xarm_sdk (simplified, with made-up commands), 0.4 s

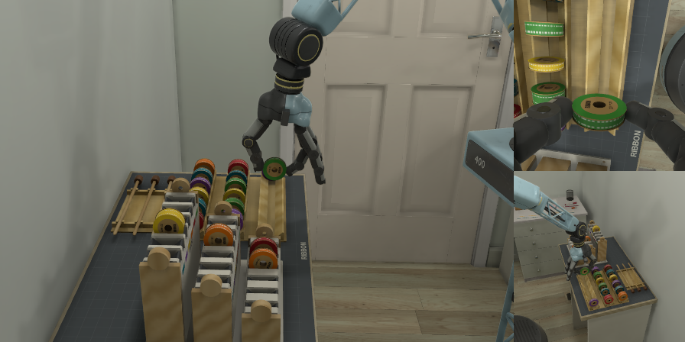R 534 -271 129, 12 -5 -99, -96 25 -13, 46, tips 0 -36 175, 30 101 174, 0 33 178, -30 99 175. Base. Camera 854 929 727, -20 -87 -44, -97 23 0
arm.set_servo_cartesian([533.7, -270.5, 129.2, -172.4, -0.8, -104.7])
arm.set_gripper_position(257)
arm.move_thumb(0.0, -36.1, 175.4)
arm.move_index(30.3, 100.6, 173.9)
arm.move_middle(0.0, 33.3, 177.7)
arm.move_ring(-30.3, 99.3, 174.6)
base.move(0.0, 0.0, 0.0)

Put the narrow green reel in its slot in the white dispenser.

arm.set_servo_cartesian([554.7, -169.3, 144.9, -165.9, -0.4, -104.9])
arm.set_gripper_position(172)
arm.move_thumb(0.0, -25.3, 173.2)
arm.move_index(30.3, 95.0, 176.5)
arm.move_middle(0.0, 17.8, 173.7)
arm.move_ring(-30.3, 94.0, 176.3)
base.move(-0.1, 0.0, 0.0)
